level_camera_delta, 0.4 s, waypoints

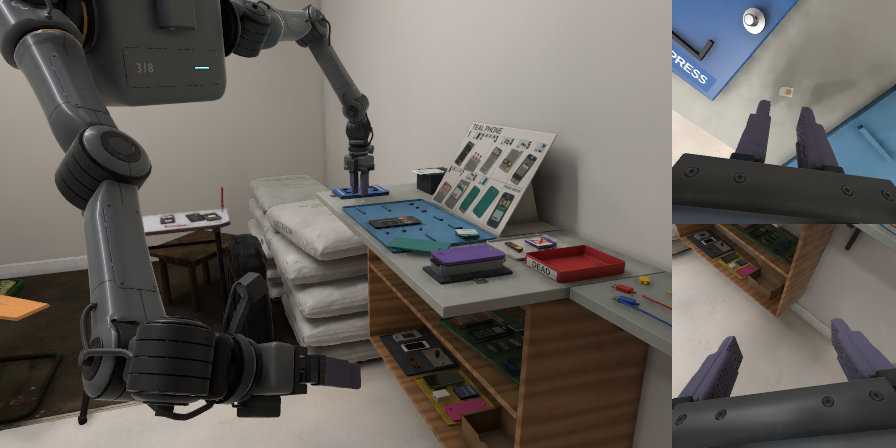R -34 352 523, 59 52 61, 81 -37 -46, 94. L 69 372 1644, 0 100 0, 76 0 -64, 30. Base. Camera 412, -1 28 96, 100 3 0

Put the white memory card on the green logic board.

R500500500 L500504500499500500500 B500500500
